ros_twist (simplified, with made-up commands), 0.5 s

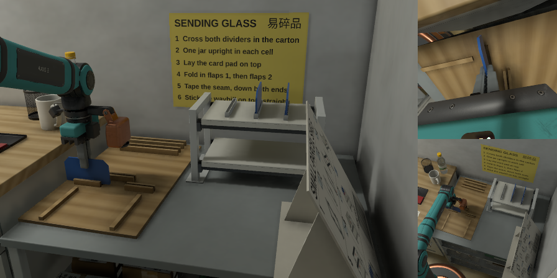R 555 312 74, 0 0 -100, 91 42 0, 3. Base. Camera 33 -552 509, 71 60 -36, 64 -77 -2

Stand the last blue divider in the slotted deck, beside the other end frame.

twist: {linear: {x: 0.000, y: 0.001, z: 0.037}, angular: {x: 0.00, y: 0.00, z: 0.00}}
gripper: {position: 0.000}
cmd_vel: {linear: {x: 0.000, y: 0.000}, angular: {z: 0.000}}
